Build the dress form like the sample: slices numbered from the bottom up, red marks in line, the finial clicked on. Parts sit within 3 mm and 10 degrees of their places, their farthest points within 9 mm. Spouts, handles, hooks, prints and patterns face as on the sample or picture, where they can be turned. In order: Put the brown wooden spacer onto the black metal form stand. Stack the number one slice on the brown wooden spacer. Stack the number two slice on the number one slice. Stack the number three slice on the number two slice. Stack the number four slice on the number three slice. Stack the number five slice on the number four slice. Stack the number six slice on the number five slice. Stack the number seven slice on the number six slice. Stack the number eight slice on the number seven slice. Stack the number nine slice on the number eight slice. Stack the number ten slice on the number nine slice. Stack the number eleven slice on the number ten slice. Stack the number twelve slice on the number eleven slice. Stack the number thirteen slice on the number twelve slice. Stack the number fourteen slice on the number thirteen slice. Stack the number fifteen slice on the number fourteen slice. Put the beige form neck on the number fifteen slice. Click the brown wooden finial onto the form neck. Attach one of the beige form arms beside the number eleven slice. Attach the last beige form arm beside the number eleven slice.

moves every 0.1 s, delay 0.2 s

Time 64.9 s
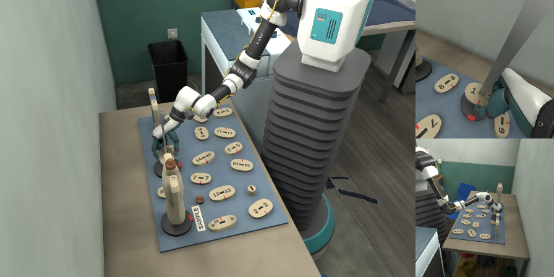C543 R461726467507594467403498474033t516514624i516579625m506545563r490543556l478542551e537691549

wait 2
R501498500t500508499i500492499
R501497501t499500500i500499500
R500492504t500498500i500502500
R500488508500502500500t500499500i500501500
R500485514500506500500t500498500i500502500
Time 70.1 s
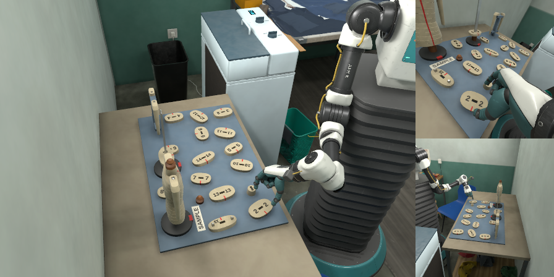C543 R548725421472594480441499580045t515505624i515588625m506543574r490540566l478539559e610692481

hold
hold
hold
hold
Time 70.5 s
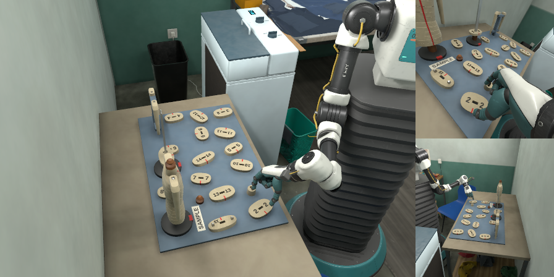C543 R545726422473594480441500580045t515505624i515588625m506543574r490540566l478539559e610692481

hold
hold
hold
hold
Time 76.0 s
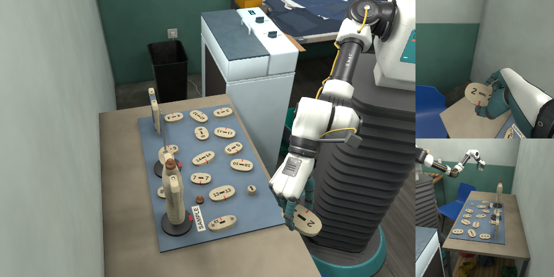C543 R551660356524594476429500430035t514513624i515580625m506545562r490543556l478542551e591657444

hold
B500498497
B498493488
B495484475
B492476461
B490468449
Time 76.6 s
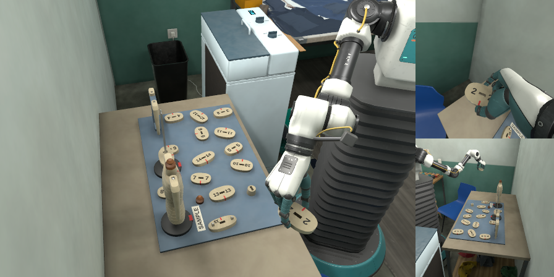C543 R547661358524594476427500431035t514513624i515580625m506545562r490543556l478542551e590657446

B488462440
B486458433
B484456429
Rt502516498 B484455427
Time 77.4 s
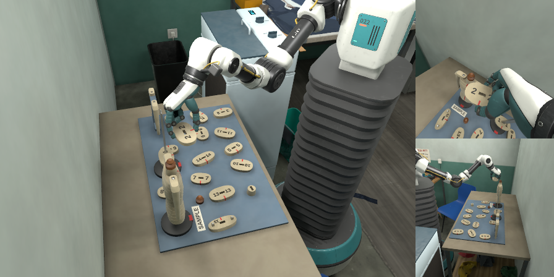C543 R480661432514594468408500461035t515513624i515580625m506545562r490543556l478542551e552658495

B493476462
R502498498 B496484475
B498493489
hold
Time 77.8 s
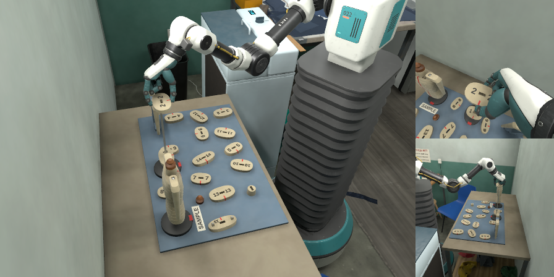C543 R462661465509594467404500474035t515513624i515580625m506545562r490543556l478542551e542657520

hold
hold
hold
hold
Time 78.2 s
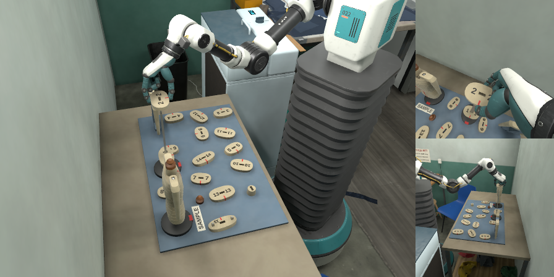C543 R462660466509594467403500475035t515513624i515580625m506545562r490543556l478542551e541657523

hold
hold
hold
R503504498
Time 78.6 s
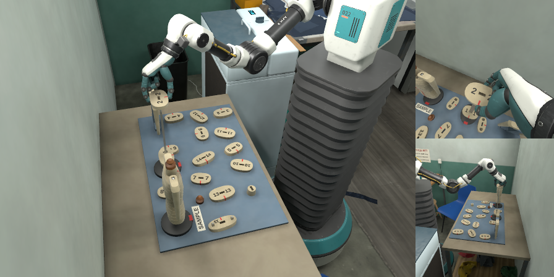C543 R461661468509594467403500475035t515513624i515580625m506545562r490543556l478542551e540657524

R502511498
R502515499
R502512500500500501500
R502507500
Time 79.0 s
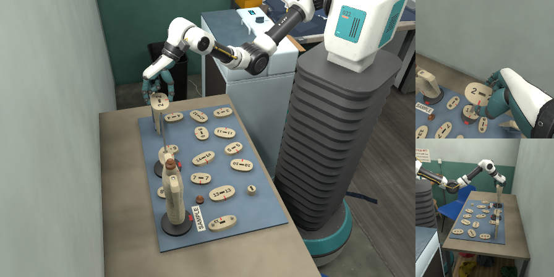C543 R461664467509594467403500475035t515513624i515580625m506545562r490543556l478542551e541658524

hold
hold
hold
R502499500
R502501501
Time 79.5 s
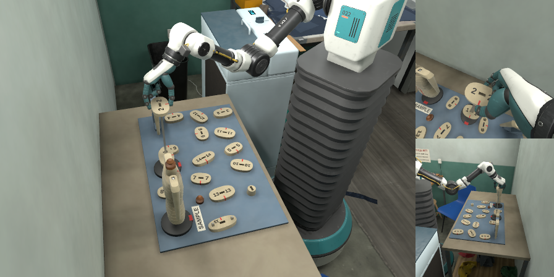C543 R461667467508594467403500475035t515513624i515580625m506545562r490543556l478542551e542660524

R502503501
R502504501501500501500
R502504501
R502505500
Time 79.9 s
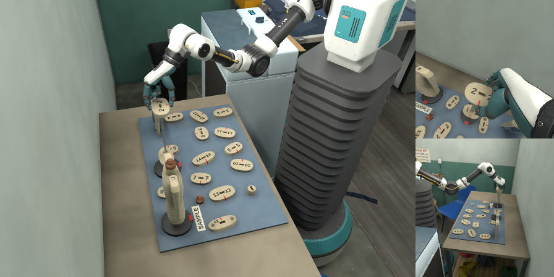C543 R461668467508594467403500475035t515513624i515580625m506545562r490543556l478542551e542661525

R501504500
R501504500
R502504500
R502505500
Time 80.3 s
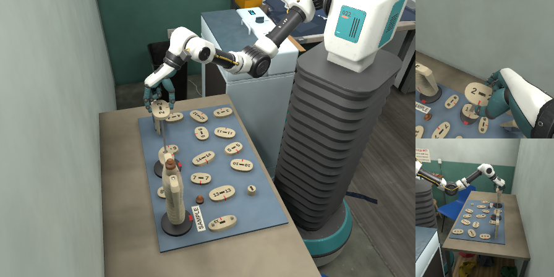C543 R461671467508594468403499475035t515513624i515580625m506545562r490543556l478542551e543662525

R502503500
hold
hold
hold
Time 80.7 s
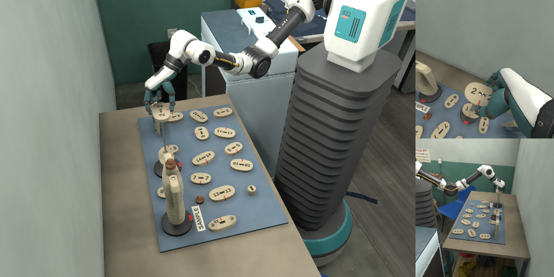C543 R461673467508594468403499475035t515513624i515580625m506545562r490543556l478542551e544663526

hold
hold
R502497501
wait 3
R501506500t500515498
R502516500
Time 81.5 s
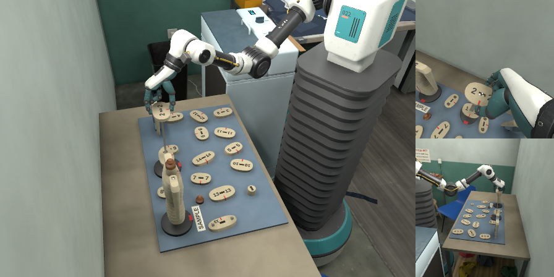C543 R461673467508594468403499475035t515513624i515580625m506545562r490543556l478542551e544663526

R502530500
R502540500
R502548500
R502551500
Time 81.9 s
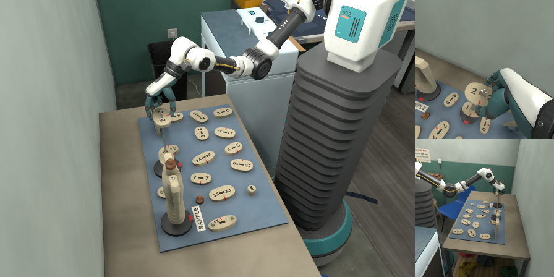C543 R461681467508594468403499475035t514513624i515580625m506545562r490543556l478542551e545666527

R502551500
R502551500
R502549501
R502545501
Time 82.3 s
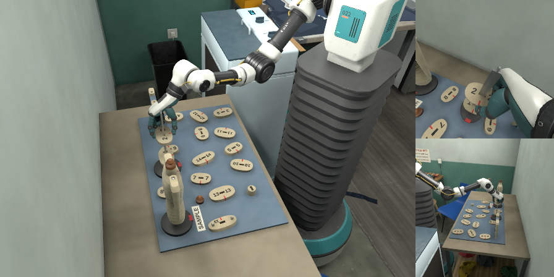C543 R461702467508594468403499475035t514513624i515580625m506545562r490543556l478542551e549671530

R502536500
R502525500
R502515500
R502509500
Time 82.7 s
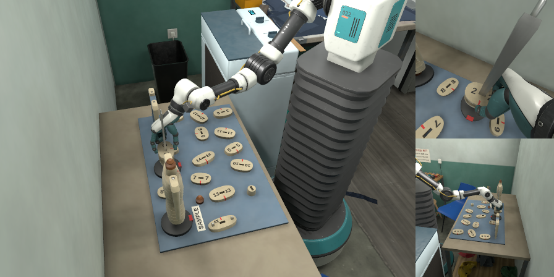C543 R462719467508594468403499475035t514513624i515580625m506545562r490543556l478542551e551673530

hold
hold
hold
Rt500507500i501492500
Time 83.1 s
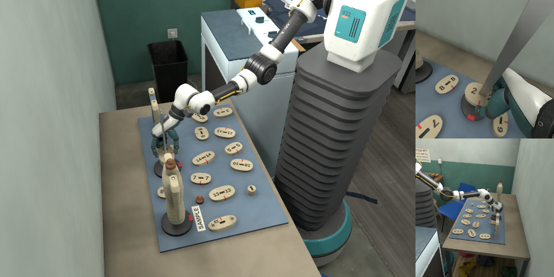C543 R462723467508594468403499475035t514514624i515581625m506545562r490543556l478542551e551673530

R501496501t500499500i500499500
R501491505t500498500i500502500
R500487511500498500500t500496500i500504500
R503484522500494500500t500492500i500507500m500499503r500499502l500499501
R509484531500488500500t500493500m500499506r501497503l500500503
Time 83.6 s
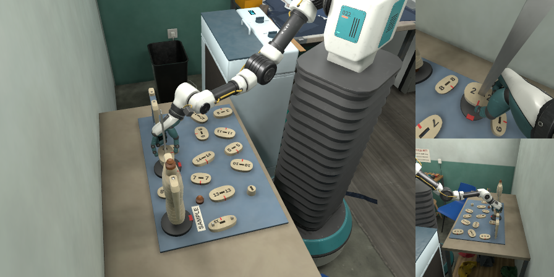C543 R461721468508594468403499475038t514512624i515583625m506545562r490543556l478542551e551673531

R514487535500483500500t500496500i500503500r500499505l500499504
R518492534500480500500m500500506r500499503
R521496531500479499500m500500505r500500502l501498505
R523498530500479499500m500499505r500500502l501498503
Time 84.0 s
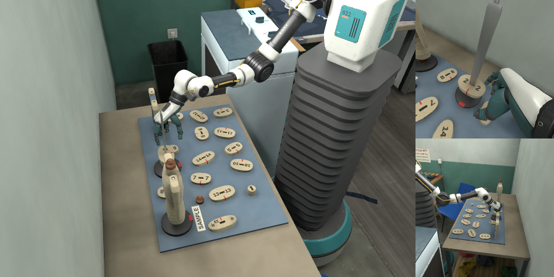C543 R465716480513594470409499458047t514505624i515589625m506544568r490541560l478541554e551678542

R523500529499479499500r500500502l501499503
R523502530500479500500r500500502
R522503531500479500500m500500501r500500502l500500501
R523504531500479499500r500500502l500500501
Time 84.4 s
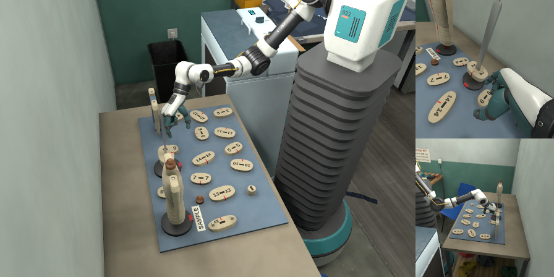C543 R473717492521594474424499435046t514505624i515589625m506543574r490541563l479539558e550681559

R523506531500479499500r500500502
R523506531500479499500r500500502
R524506531500479500500
R524506531500479499500
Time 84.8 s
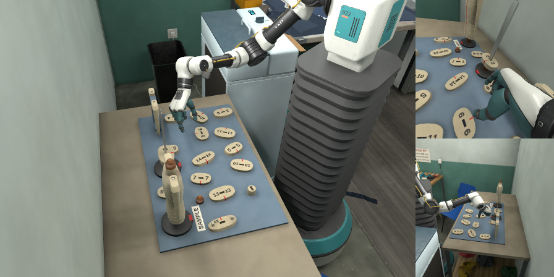C543 R482719505528594482446500416046t514505624i515589625m506543574r490541565l478539560e549680575

R525507531500479499500
R524506531500479499500
R524506531500479499500
R524505532500479499500
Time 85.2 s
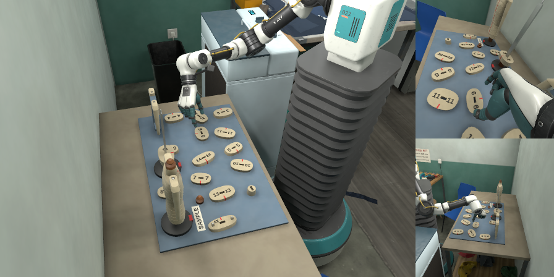C543 R492722518532594491472500404046t514505624i515589625m506543574r490541566l478539560e548676587

R525504532500479499500
R525503532500479500500
R525504532500479500500
R524505532500479499500
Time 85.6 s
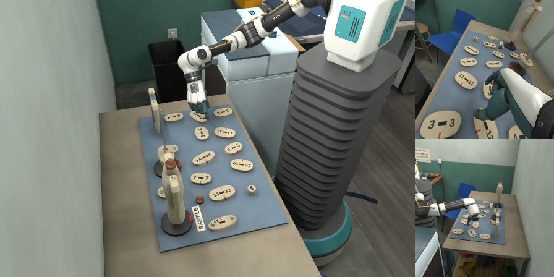C543 R501725531534594500501500400046t514505624i515589625m506543574r490541566l478539560e548671597

R523506530501481499500
R521508526501484499500
R517510519501489500500
R512511511500493500500
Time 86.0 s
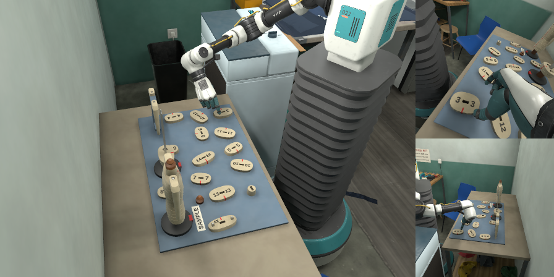C543 R510727544533594510528500404046t514505624i515589625m506543574r490541566l478539560e549667604

R506507505
hold
hold
hold
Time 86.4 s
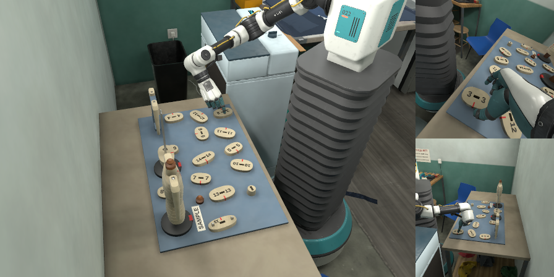C543 R514731548532594512536500407046t514505624i515589625m506543574r490541566l478539560e551667606

hold
hold
R500499498
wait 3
R502505500
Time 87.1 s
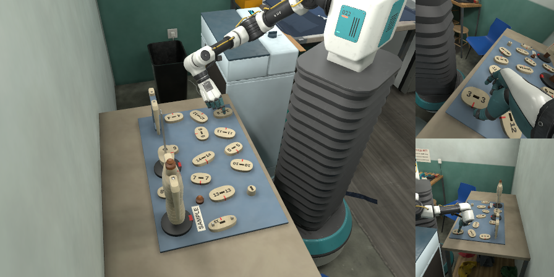C543 R514731548532594512536500407046t514505624i515589625m506543574r490541566l478539560e551668606

R504511501
R505515501500500499500
R505514500t500505500i500495500
R504512500
R504509500
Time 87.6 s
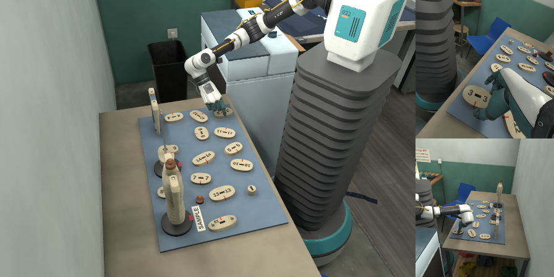C543 R515735548532594512536500407046t514505624i515589625m506543574r490541566l478539560e553670604

R502505500t501503500i501497500
Rt501508500i501492500m500500498r500500498l501500498
Rt500502500i500497500m499500500r500499500l501500500
Rt500499500i500502500m500500501r500500501
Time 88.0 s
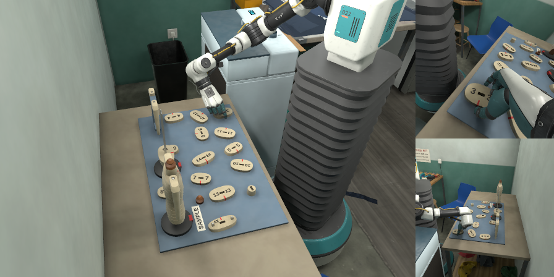C543 R516740549533594512536500407039t515510624i515584625m506543574r490541566l478539560e554672602

Rt500498500i499503500m500500501l500500501
Rt500504500i500495500r500501500
R500500500t501510499i501488499m500500497r500500497l500500498
Rt501515498i502483498
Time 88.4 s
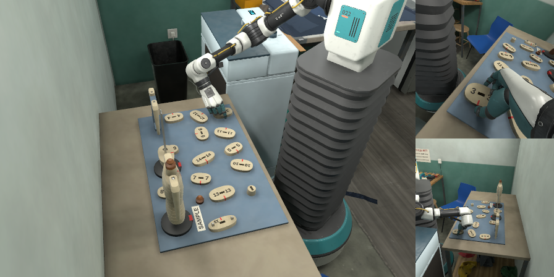C543 R516740549533594512536500407037t515511624i515583626m506543574r490540566l479539559e554672602

Ri501486498m500500497r500500497l501500497
R500494499t500515498i501485498m500500497r500500497l501501497
R500486498m500500497r500500497
R495475492500504500500m500500497r500500497l500500498
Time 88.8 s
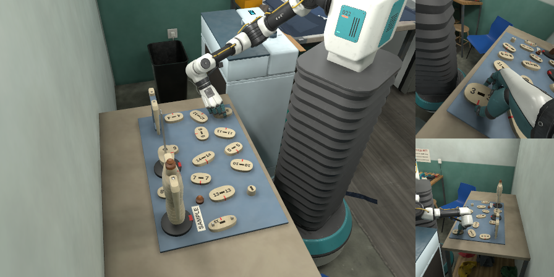C543 R516740549533594512536500407033t515513624i516579625m506543571r490540563l479539557e554672602

R489466483500509500500m500500497r500500497l500500498
R482462473500514500500
R478461465500517500500t501515498m500500497r500501497l500501498
R475462461500520500500
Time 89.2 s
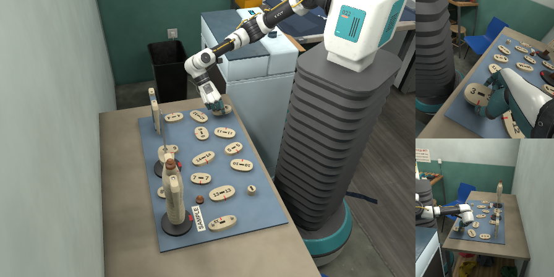C543 R513732546533594511531500405033t515513624i515579625m506544568r490540560l479540554e552668605

R474464460500521499500m500500497l500501498
R474465460500521500500
R475465461500521500500m500501498r499501499l500501499
R476464462500521501500
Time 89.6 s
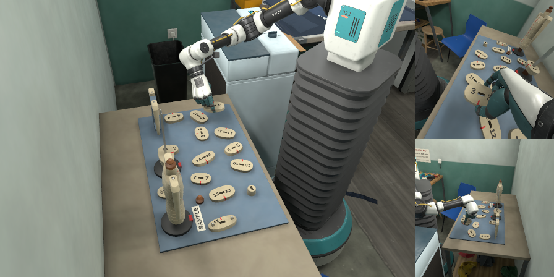C543 R504718531535594502506500400033t515514624i515579625m506544565r490541557l479541552e547667601

R476463463500522500500
R477462465500521500500
R478461465500521500500
R480460466500521501500
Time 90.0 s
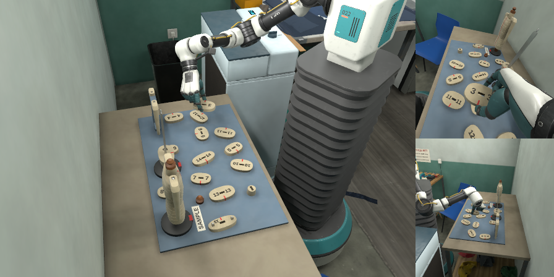C543 R494704516534594492477500403034t515514624i515579625m506545563r490542556l478542551e543669592

R480459467500521500500
R481459468500521500500
R481460468500521500500
R482462469500521500500
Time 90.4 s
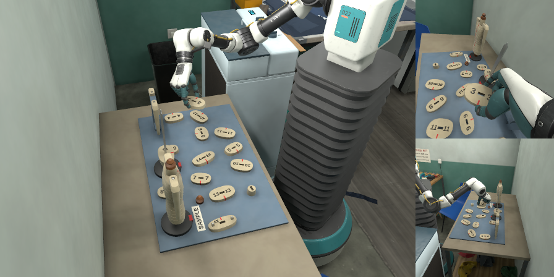C543 R485689502531594483450500413034t515514624i515579625m506545563r490542556l478542551e540671579

R482464469500521500500
R481468469500521501500
R481472469500521501500
R481478470500521501500
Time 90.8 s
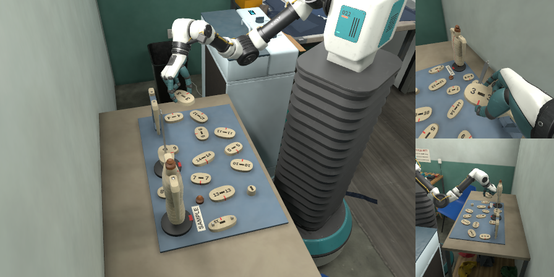C543 R476674490525593474428501431034t515514624i515579625m506545563r490542556l478542551e538670559

R481482470501521501500
R481487470501520501500
R483494472501518501500t502515498r500501499
R487502478501515501500
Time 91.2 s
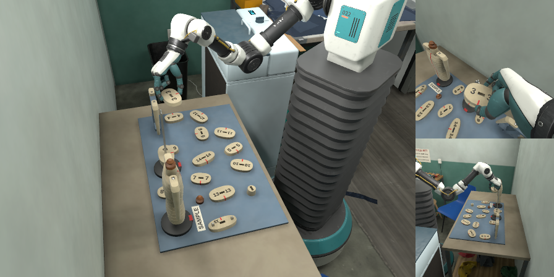C543 R468665477517593468411500455034t515514624i515579625m506545563r490542556l478542551e539665538

R492508486501510501500
R497509494
R500505499500502501500
R501501500
